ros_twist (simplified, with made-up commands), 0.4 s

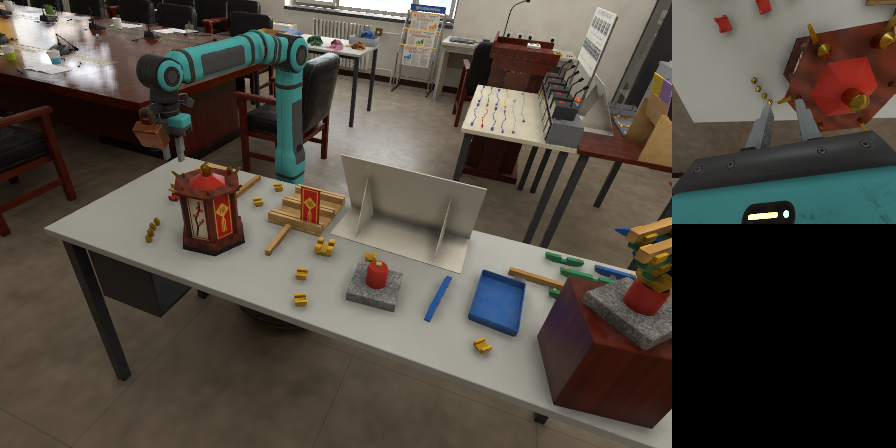R 553 -251 1031, 0 0 -100, 13 99 0, 32. Camera 1557 223 1518, -83 0 -56, -5 100 7

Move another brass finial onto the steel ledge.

twist: {linear: {x: -0.046, y: 0.233, z: -0.006}, angular: {x: 0.00, y: 0.00, z: -0.12}}
gripper: {position: 0.032}
